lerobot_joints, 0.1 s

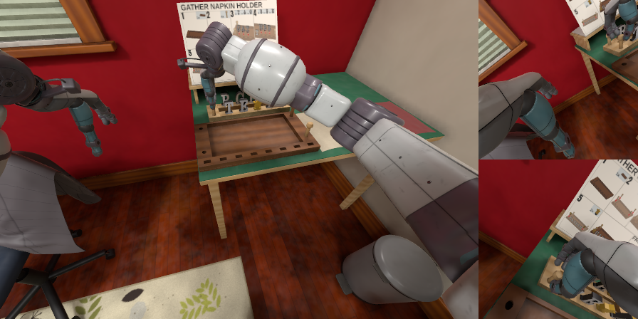R joints 107 27 -62 88 43 -84 50, 915 -56 93, -1 0 -100, 100 1 -1, 36, tips 22 30 153, 30 86 154, 6 86 154. L joints 82 49 -27 120 48 -98 40, 730 279 135, 0 0 -100, -100 0 0, 119, tips 22 14 152, 30 -130 154, 6 -130 154. Torso joints 273. Base. Camera 256 -18 460, 65 -15 -75, -23 -97 0
{"right_j1.pos": 107.4, "right_j2.pos": 27.0, "right_j3.pos": -61.8, "right_j4.pos": 87.8, "right_j5.pos": 42.9, "right_j6.pos": -84.4, "right_j7.pos": 50.1, "right_grip.pos": 30, "right_thumb_x.pos": 21.5, "right_thumb_y.pos": 29.5, "right_thumb_z.pos": 152.8, "right_index_x.pos": 30.2, "right_index_y.pos": 85.9, "right_index_z.pos": 154.2, "right_middle_x.pos": 5.8, "right_middle_y.pos": 86.0, "right_middle_z.pos": 154.5, "left_j1.pos": 81.6, "left_j2.pos": 49.0, "left_j3.pos": -26.9, "left_j4.pos": 120.0, "left_j5.pos": 47.6, "left_j6.pos": -98.1, "left_j7.pos": 39.9, "left_grip.pos": 100, "left_thumb_x.pos": 21.5, "left_thumb_y.pos": 13.6, "left_thumb_z.pos": 151.9, "left_index_x.pos": 29.9, "left_index_y.pos": -129.6, "left_index_z.pos": 153.6, "left_middle_x.pos": 5.8, "left_middle_y.pos": -130.1, "left_middle_z.pos": 154.5, "t1.pos": 273.2, "forward.pos": 0.0, "left.pos": 0.0, "turn_left.pos": 0.0}

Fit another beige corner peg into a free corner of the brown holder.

{"right_j1.pos": 106.9, "right_j2.pos": 27.0, "right_j3.pos": -61.9, "right_j4.pos": 87.8, "right_j5.pos": 42.5, "right_j6.pos": -84.0, "right_j7.pos": 50.2, "right_grip.pos": 31, "right_thumb_x.pos": 21.4, "right_thumb_y.pos": 29.7, "right_thumb_z.pos": 152.8, "right_index_x.pos": 30.2, "right_index_y.pos": 85.5, "right_index_z.pos": 154.2, "right_middle_x.pos": 5.8, "right_middle_y.pos": 85.9, "right_middle_z.pos": 154.5, "left_j1.pos": 81.7, "left_j2.pos": 49.0, "left_j3.pos": -26.9, "left_j4.pos": 120.0, "left_j5.pos": 47.6, "left_j6.pos": -98.1, "left_j7.pos": 39.9, "left_grip.pos": 100, "left_thumb_x.pos": 21.5, "left_thumb_y.pos": 13.6, "left_thumb_z.pos": 151.9, "left_index_x.pos": 29.9, "left_index_y.pos": -129.6, "left_index_z.pos": 153.6, "left_middle_x.pos": 5.8, "left_middle_y.pos": -130.1, "left_middle_z.pos": 154.5, "t1.pos": 273.2, "forward.pos": 0.1, "left.pos": 0.0, "turn_left.pos": 0.0}
